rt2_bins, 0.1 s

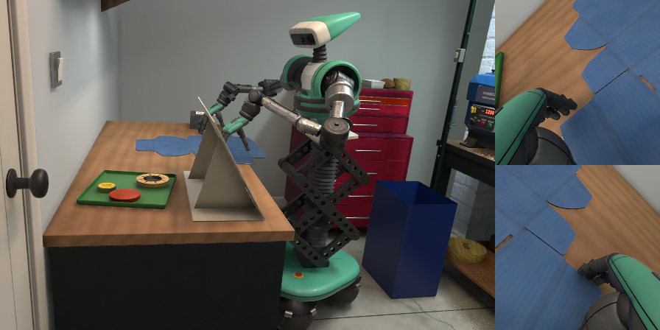R 466 -237 861, -10 0 -99, 99 4 -10, 96, tips 15 -12 123, 21 106 124, 4 108 125, -13 107 122, -28 104 102. L 450 218 887, -13 0 -99, -99 1 13, 96, tips 15 12 123, 21 -106 124, 4 -106 126, -13 -107 122, -28 -104 102. Base. Camera 761 1788 1303, -22 -93 -28, -97 21 8

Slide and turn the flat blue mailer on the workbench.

0 122 128 129 129 127 125 0 128 128 128 128 128 128 128 127 128 128 128 128 128 128 128 128 128 128 128 128 128 0 128 128 128 128 128 128 128 128 128 128 128 128 128 128 128 128 128 128
